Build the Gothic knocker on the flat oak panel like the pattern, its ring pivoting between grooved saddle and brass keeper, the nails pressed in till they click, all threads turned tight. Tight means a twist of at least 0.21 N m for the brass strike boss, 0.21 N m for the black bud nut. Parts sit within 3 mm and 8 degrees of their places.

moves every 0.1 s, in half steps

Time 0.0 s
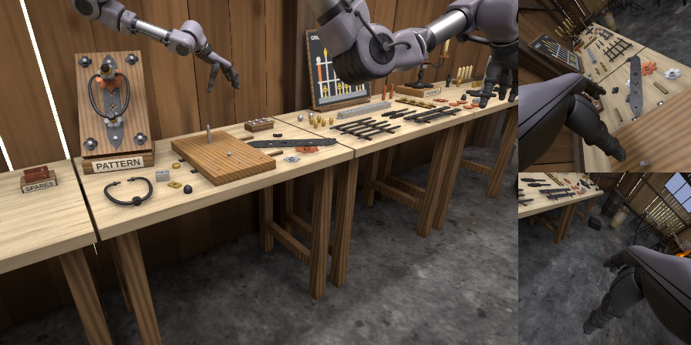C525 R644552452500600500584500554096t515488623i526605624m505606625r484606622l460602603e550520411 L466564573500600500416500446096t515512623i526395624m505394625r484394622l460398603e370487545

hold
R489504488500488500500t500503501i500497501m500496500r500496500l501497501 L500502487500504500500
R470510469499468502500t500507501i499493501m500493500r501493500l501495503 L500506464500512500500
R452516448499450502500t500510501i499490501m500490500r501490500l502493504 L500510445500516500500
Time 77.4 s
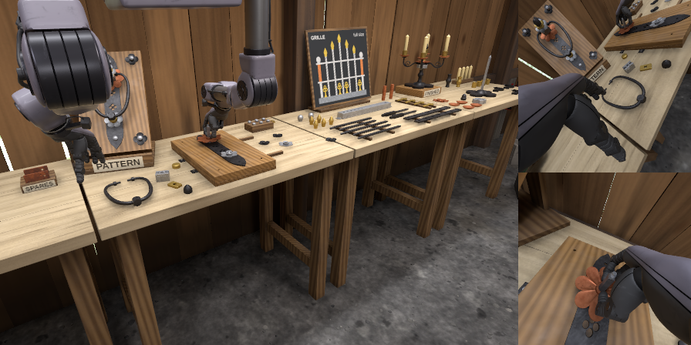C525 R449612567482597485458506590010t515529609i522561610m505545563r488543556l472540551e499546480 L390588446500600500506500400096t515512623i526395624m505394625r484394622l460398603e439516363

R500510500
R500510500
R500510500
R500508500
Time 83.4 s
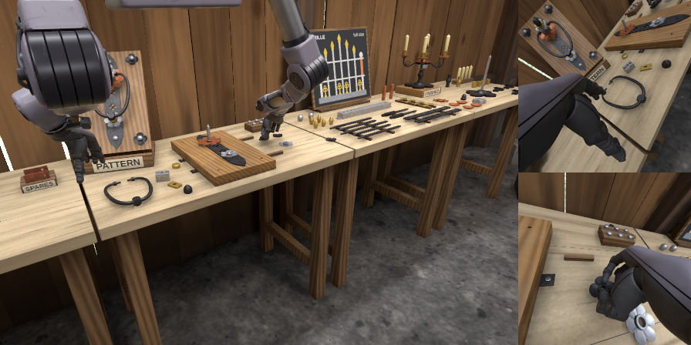C525 R504620585474597498497501600004t515532608i522558610m505544568r489540561l473537556e535538490 L390588446500600500506500400096t515512623i526395624m505394625r484394622l460398603e439516363

R500478500t501507497m500500497l500500498
Rt501508496i499493496m500500497r500501497l500501498
Rt501507497i499493497m500500497l500501498
Rt501505498i499495498m500501498r500501498
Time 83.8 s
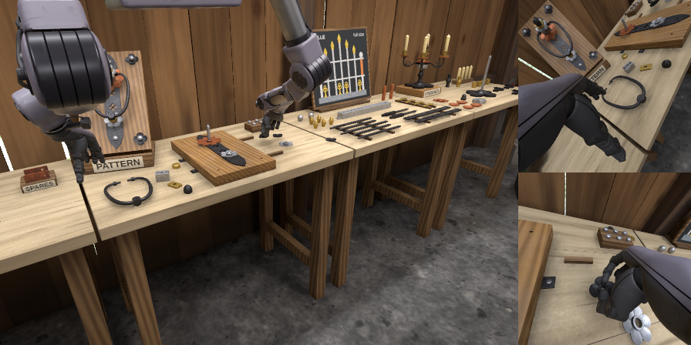C525 R504617585474597498497501600004t515532608i522558610m505544564r488541557l473538553e537537489 L390588446500600500506500400096t515512623i526395624m505394625r484394622l460398603e439516363

Rr500501499l500501499
Rr500502499l500501499
R491492504
R474478507500502500500
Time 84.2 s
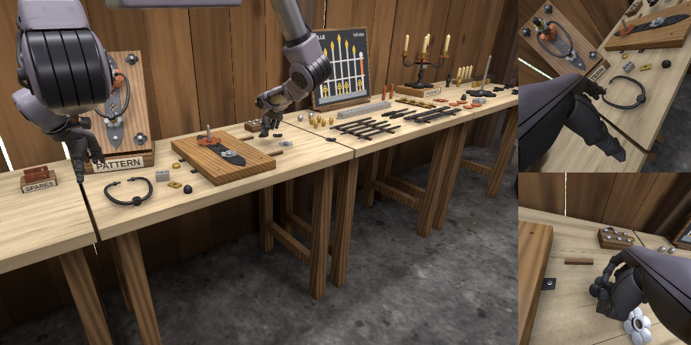C525 R504617585474597498497501600004t515532608i522558610m505544564r488543556l472539552e537538490 L390588446500600500506500400096t515512623i526395624m505394625r484394622l460398603e439516363

R446470513499502502500
R420472518498502504500
R402478522498504504500
R394484523498504504500
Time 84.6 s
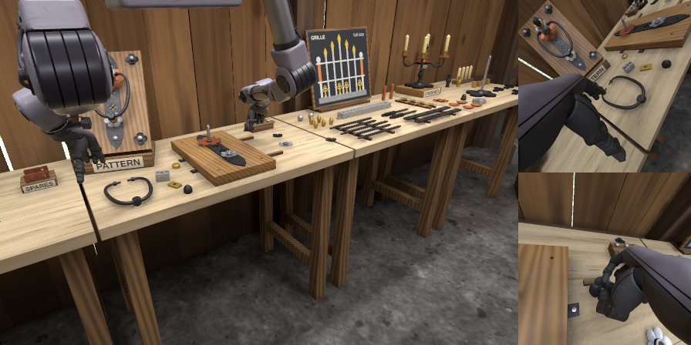C525 R485611590472596498499502600004t515532608i522558610m505544564r488543556l472539552e526541491 L390588446500600500506500400096t515512623i526395624m505394625r484394622l460398603e439516364

R394492523498504504500
R396496524500502504500
R397500522500502504500
R407508521498504504500
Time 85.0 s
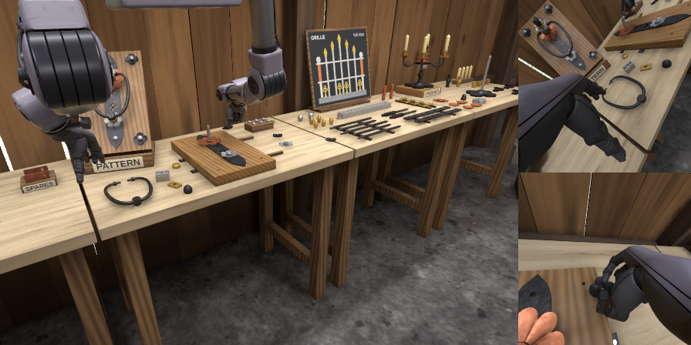C525 R463610595469595497501503600004t515532608i522558610m505544564r488543556l472539552e506545496 L390588446500600500506500400096t515512623i526395624m505394625r484394622l460398603e439516364

R432516515
R462522510i499495497l500501500
R487520503
R500510500
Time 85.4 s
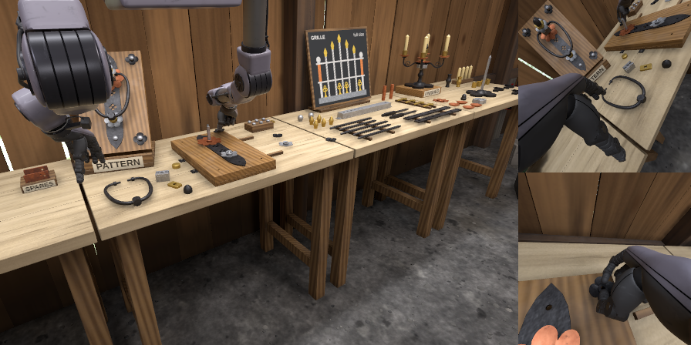C525 R456614596469595497502504600004t515532608i522558610m505545564r488543556l472540552e496544500 L390588446500600500506500400096t515512623i526395624m505394625r484394622l460398603e439516363

hold
hold
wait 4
R502502501501500503500
R500504500
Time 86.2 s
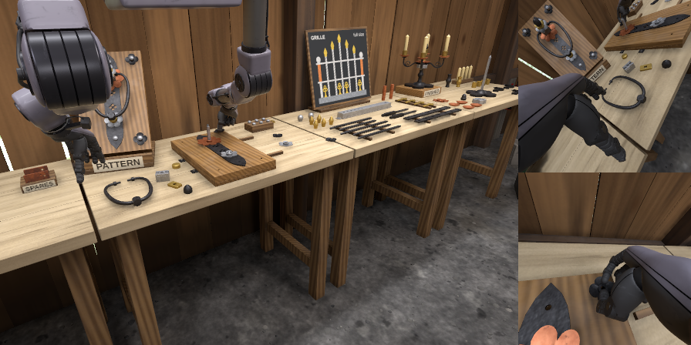C525 R456614596468595498502503600004t515532608i522558610m505545564r488543556l472540552e497544500 L390588446500600500506500400096t515512623i526395624m505394625r484394622l460398603e439516363

R500506500
R498506499
R500508500
R500510500
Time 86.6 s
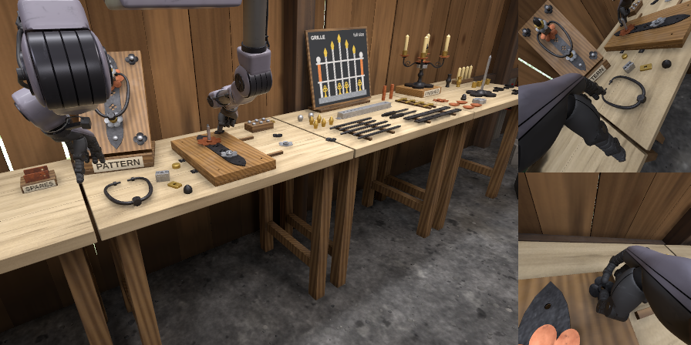C525 R456616596467595498502503600004t515532608i522558610m505545564r488543556l472540552e496544500 L390588446500600500506500400096t515512623i526395624m505394625r484394622l460398603e439516363

R500508500
hold
Ri500494496
R501500498t502507498i500493496m500500499
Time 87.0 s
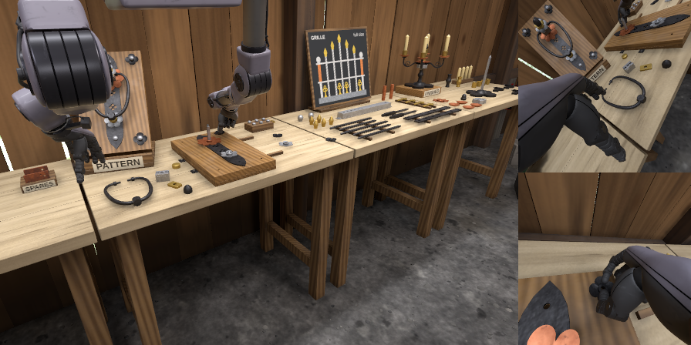C525 R456617597467595498502503600004t515532608i522557610m505545564r488543556l472540552e496544500 L390588446500600500506500400096t515512623i526395624m505394625r484394622l460398603e439516363

Rl500500499
R500500500
hold
hold
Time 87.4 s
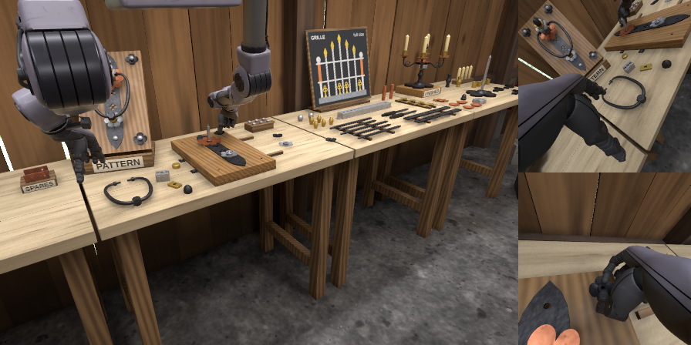C525 R456616596467595498502503600004t515532609i522557610m505544563r488543556l472540551e496544500 L390588446500600500506500400096t515512623i526395624m505394625r484394622l460398603e439516363

hold
Rt501505498i500495497
R498500499498496499500
R498500499496492500500
R500500500494492499500m500500501l500500501
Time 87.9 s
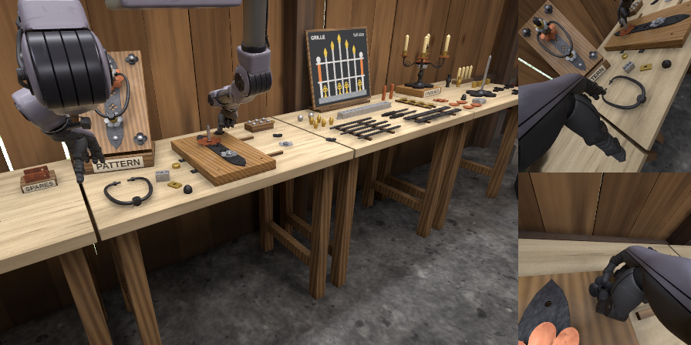C525 R455616596468595495499505600004t515532609i522557610m505544563r488543556l472540551e496544501 L390588446500600500506500400096t515512623i526395624m505394625r484394622l460398603e439516363

R502498501496494498500
hold
R500502500
R500504500
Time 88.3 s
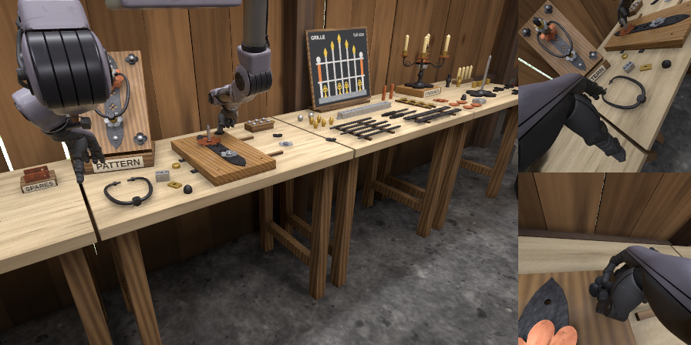C525 R456617596469595493497506600004t515532609i522557610m505544564r488543556l472540552e497543502 L390588446500600500506500400096t515512623i526395624m505394625r484394622l460398603e439516363

hold
hold
hold
Rt501503499i500498499
Rt500500501i500499500
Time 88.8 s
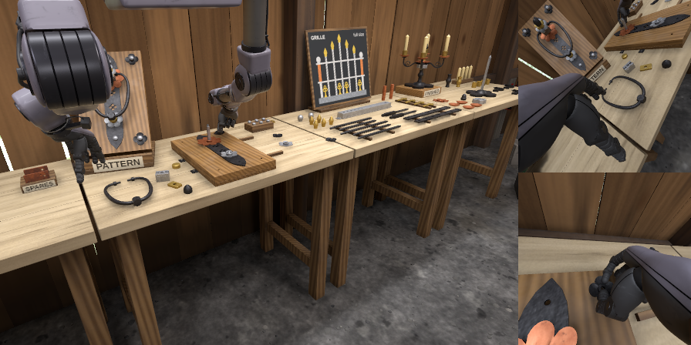C525 R456617596469595493497506600004t515532609i522557610m505544564r488543556l472540552e496543502 L390588446500600500506500400096t515512623i526395624m505394625r484394622l460398603e439516363

Rt500499500i500501500
R500500500
R500486500
R506470501t500498500i500503500m500500502r500499501l500499501
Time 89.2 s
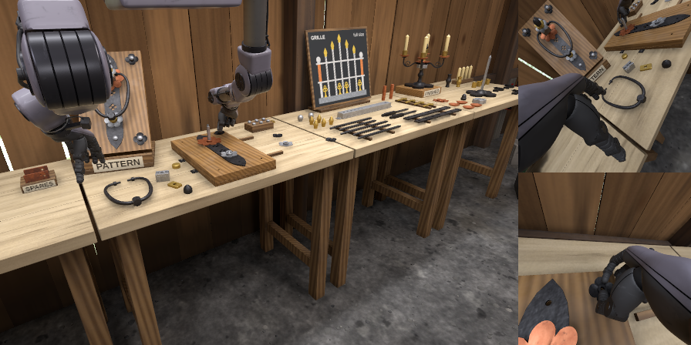C525 R456615596469595493497506600006t515531609i522558610m505544564r488543556l472540552e497543502 L390588446500600500506500400096t515512623i526395624m505394625r484394622l460398603e439516363

R529468505500504500500t500496500i501506500m500499505r500498504l500498504
R553476511501506498500t500496500i501507500m500499507r500497506l501498505
R576484513501508498500m500499507r500498506l500499505
R590488516502510496500m500500505r500499506l500499504
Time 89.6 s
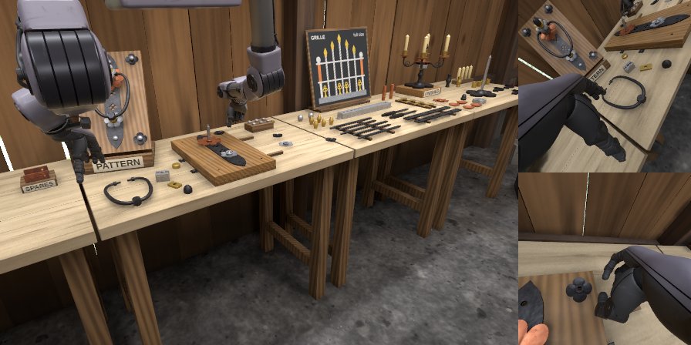C525 R468610598469595495502506600012t515527609i523565610m505543571r489540563l473538557e505543501 L390588446500600500506500400096t515512623i526395624m505394625r484394622l460398603e439516363

R598490518502512496500m500500503
R599492521504512497500m500500502
R596496519504512497500l500500501
R595498516502512496500t500501500
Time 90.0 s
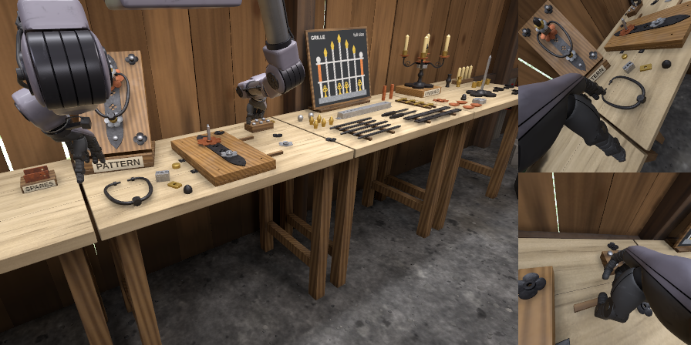C525 R490609603471596500511504599013t515527609i523566610m505543574r489540566l473537559e520541502 L390588446500600500506500400096t515512623i526395624m505394625r484394622l460398603e439516363

R597498517502512496500
R597500520502510496500
R596504519502510496500
R590508516502512496500
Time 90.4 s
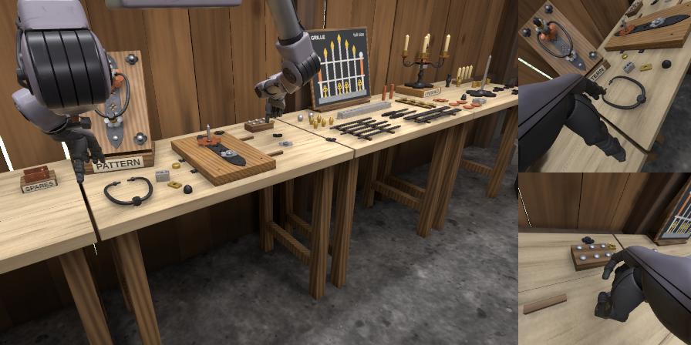C525 R510609607474596503519502598012t515528609i523566610m505543574r489540566l473537559e531536504 L390588446500600500506500400096t515512623i526395624m505394625r484394622l460398603e439516363

R574512513501510498500
R551514510501506498500
R526510506
R508504502
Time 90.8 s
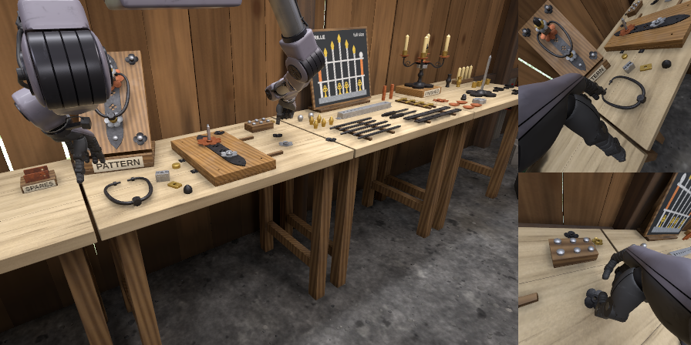C525 R520611608475597504523502597012t515528609i523566610m505543574r489540566l473537559e535534507 L390588446500600500506500400096t515512623i526395624m505394625r484394622l460398603e439516363

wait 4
R498500499
hold
hold
hold
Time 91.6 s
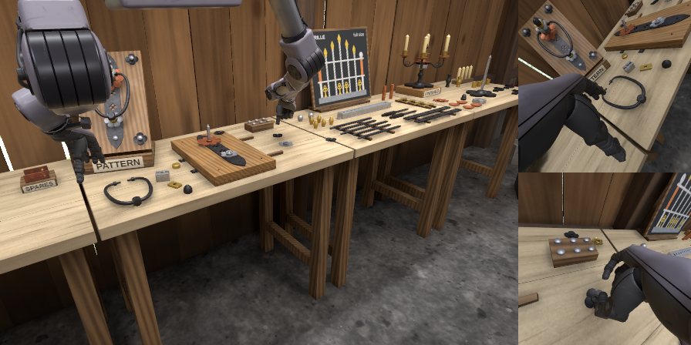C525 R520611608475597504523502597012t515528609i523566610m505543574r489540566l473537559e535534507 L390588446500600500506500400096t515512623i526395624m505394625r484394622l460398603e439516363

R498526499
R499552497
R497558496
R501548498501502498500
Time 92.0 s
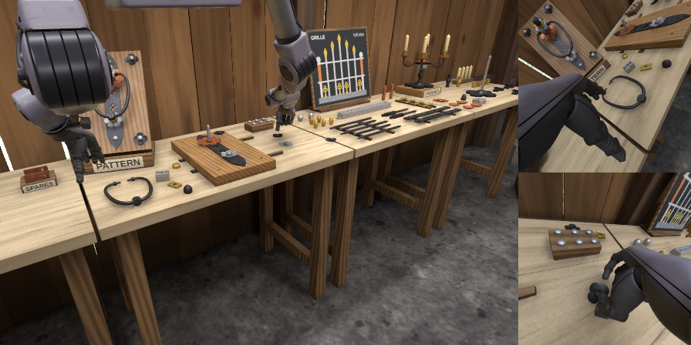C525 R520620608475597504523502597012t515528609i523566610m505543574r489540566l473537559e529536509 L390588446500600500506500400096t515512623i526395624m505394625r484394622l460398603e439516363

R502538501
R500530500t500501500i500498500
R500516500t500504500i499495500
hold
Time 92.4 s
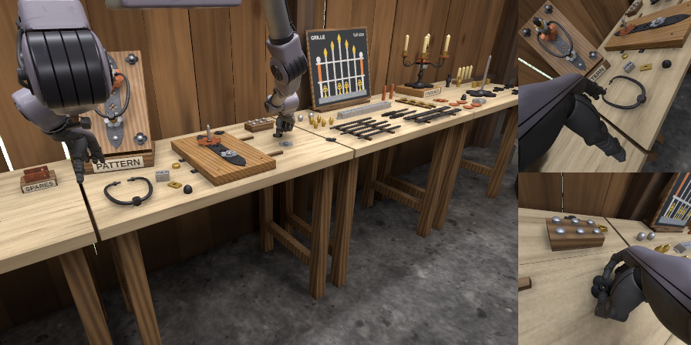C525 R520626608475597505524501597010t515529609i522564610m505543574r489540566l473537559e523536513 L390588446500600500506500400096t515512623i526395624m505394625r484394622l460398603e439516363

Ri500495500
Rt500502500i500495500
Rt500502500i500495500
R500502500t500498500i500499500
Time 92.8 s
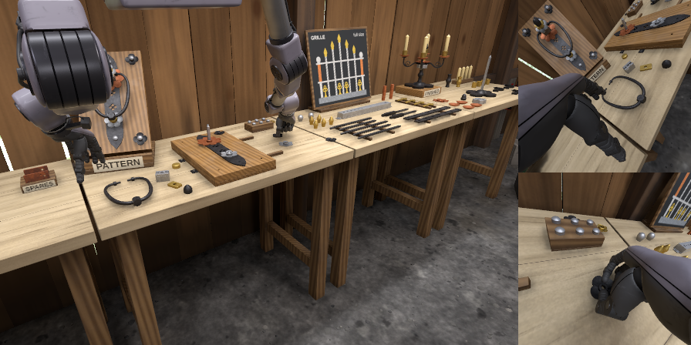C525 R520626608475597505524501597005t516531609i522559610m505543574r489540566l473537559e523536513 L390588446500600500506500400096t515512623i526395624m505394625r484394622l460398603e439516363

Rt500502498i500497498m500500499l500500499
Ri500497497m500500497r500501498l500500498
R498494499t501505498i500495498r500500497
R498486499t501505499m500500497l500500498
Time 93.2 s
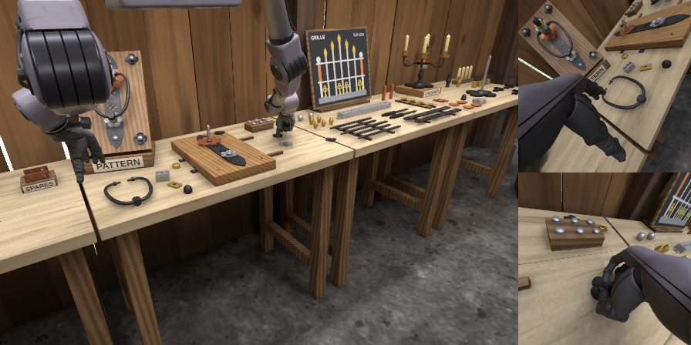C525 R520626608475597505524501597005t515531608i522558609m505543572r489540564l473537558e523536512 L390588446500600500506500400096t515512623i526395624m505394625r484394622l460398603e439516363

R500480500m500500497r500500497l500500498
R502474501m500500497r500500497l500500498
R500466500m500500497l500500498
R500466500m500500497r500500497l500500498
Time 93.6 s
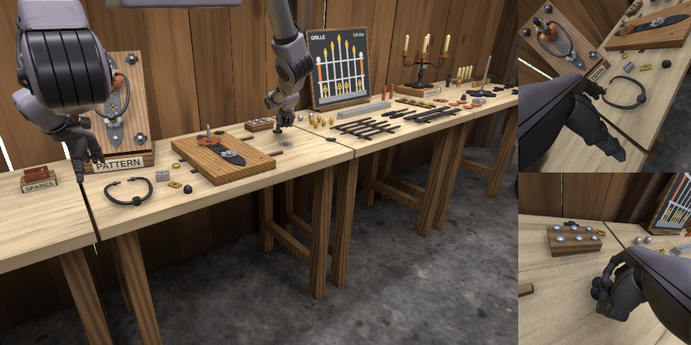C525 R520621608476597505524501597005t515531609i522558610m505543569r489540561l473537556e528536509 L390588446500600500506500400096t515512623i526395624m505394625r484394622l460398603e439516363

R500478500m500500497l500500498
hold
Rm500501498r500501498l500501498
hold
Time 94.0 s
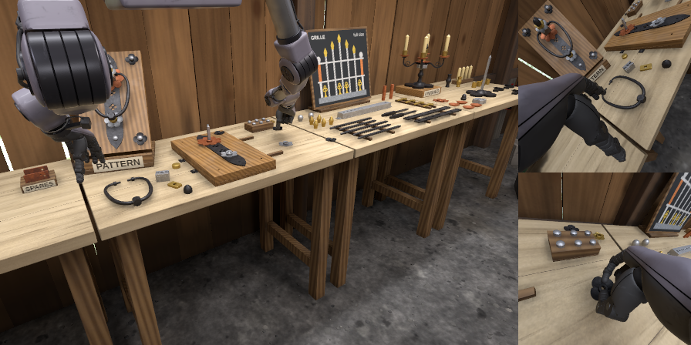C525 R520617608476597505524501597005t515531609i522558610m505543565r488541558l473538553e530536508 L390588446500600500506500400096t515512623i526395624m505394625r484394622l460398603e439516363

R496498498502498501500
R475488492500490500500m500501499r500502499l500501499
R453478483500482500500
R425468476499472502500
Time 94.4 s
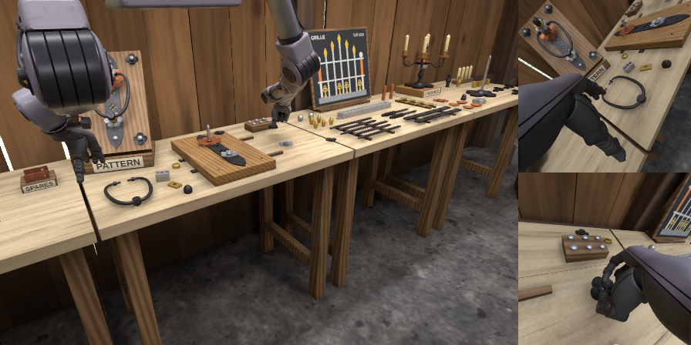C525 R515615606475597504517501599005t515531609i522558610m505545564r488543556l473539552e531536506 L390588446500600500506500400096t515512623i526395624m505394625r484394622l460398603e439516363

R408466470497466501500t501506498i500495497l500501499
R403466467497464501500
R401468466499464502500i499494496
R401470466499462502500t502507497i500493496m500500499
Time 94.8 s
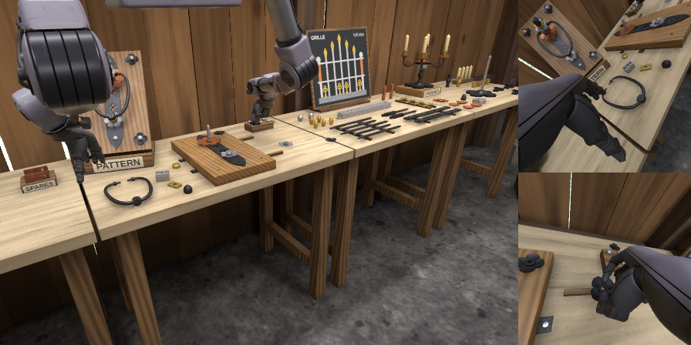C525 R492607598475597496488502599005t515531609i522558610m505545564r488543556l472540551e530538501 L390588446500600500506500400096t515512623i526395624m505394625r484394622l460398603e439516363

R396470466497462501500t502509496i499492495
R395472468498462499500t502510496i499491495
R396474466498462499500t502511495i499490494
R394476465497460501500t503511495
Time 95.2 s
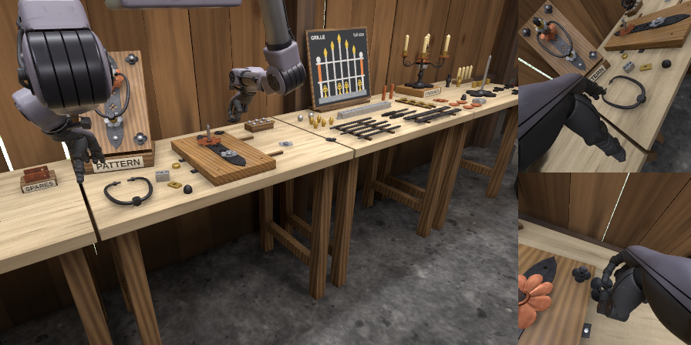C525 R470601590478597488461503592005t514532609i522557609m505545563r488543556l472540551e520542499 L390588446500600500506500400096t515512623i526395624m505394625r484394622l460398603e439516364

R398480467497462501500t503509495i499492495r500500499
R394484467499462502500t503510495i499491495
R394488465497462501500t503509496i499492496
R397494464498462499500t503508496i499493496
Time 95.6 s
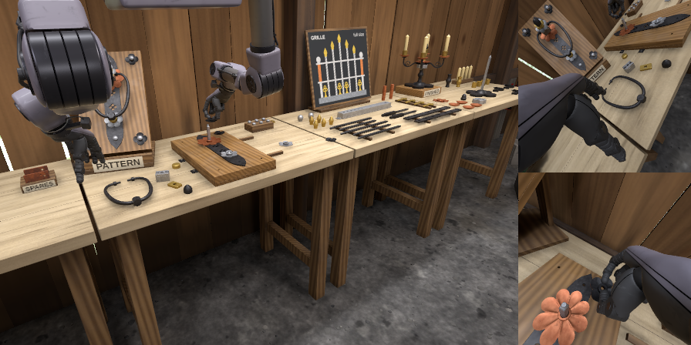C525 R447598583483597481437504577004t514532609i522557610m505545563r488543555l472540551e505544499 L390588446500600500506500400096t515512623i526395624m505394625r484394622l460398603e439516364

R396500466498462499500t503507497i500494496
R394512465498462499500t503506498i500495497
R400526468498464499500t503505498
R416548471500470500500t502506497i499494497
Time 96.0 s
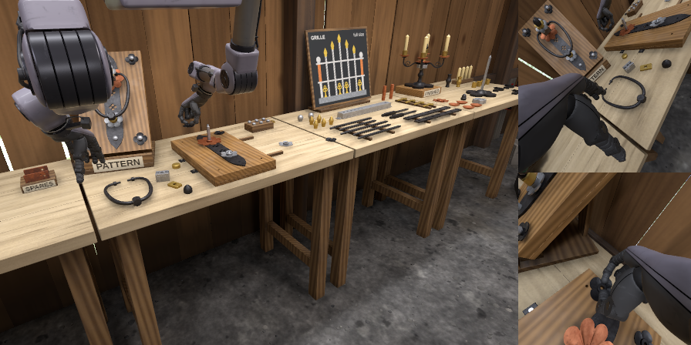C525 R426602575489597476418505557005t516532609i522557610m505545563r488543555l472540551e486542502 L390588446500600500506500400096t515512623i526395624m505394625r484394622l460398603e439516364

R439564479500478500500t502507496i500493496
R468562488500488500500t501508496i499492496
R487552496t501509496i499491495
R498528499t502510495i499490494
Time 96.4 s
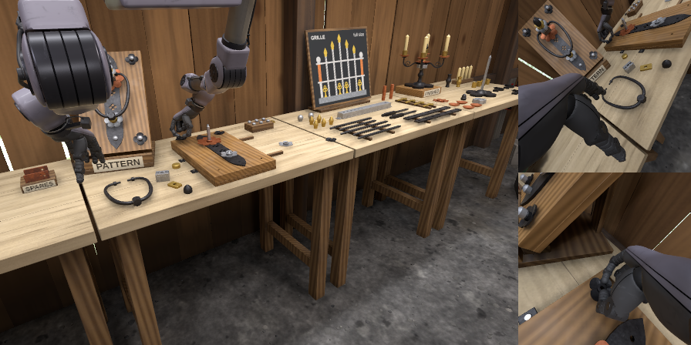C525 R419614573491597475414505550005t515532609i522557610m505545563r488543555l472540551e478539506 L390588446500600500506500400096t515512623i526395624m505394625r484394622l460398603e439516363

R503510499500500500500
Rt502509496i499492495
Rt502506498i500495497
Rt502504498
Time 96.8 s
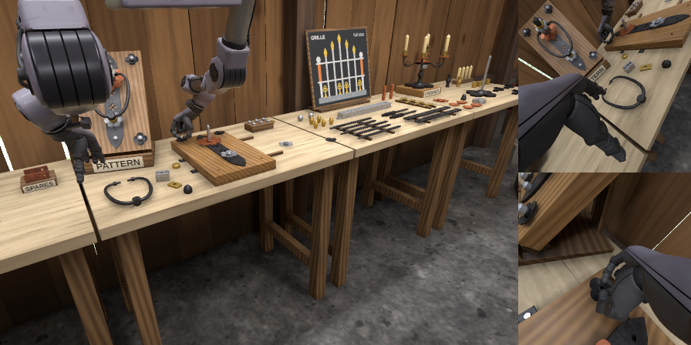C525 R419615573491597475414505550005t516532609i522557610m505545563r488543555l472540551e478539507 L390588446500600500506500400096t515512623i526395624m505394625r484394622l460398603e439516363

R500500500r500500501
R499500502502504501500t501505498m500500501
R499500502501508503500i500496498
R500500500503512504500
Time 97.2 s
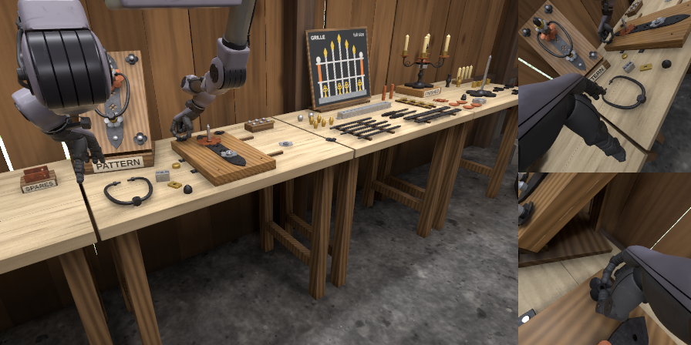C525 R419615573489597476416504553005t516532609i522557610m505545564r488543556l472540551e478539506 L390588446500600500506500400096t515512623i526395624m505394625r484394622l460398603e439516363

R502502501503514504500
R503502499504516502500
R500500500504514502500
R500502500503514504500
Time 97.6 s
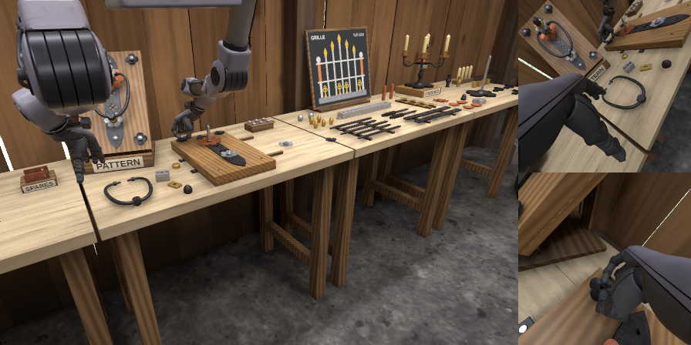C525 R419615574486597480421501562005t516532609i522557610m505545564r488543556l472540551e479541501 L390588446500600500506500400096t515512623i526395624m505394625r484394622l460398603e439516363

R500500500503514504500
R502502501502512501500
R500506500
R499506502
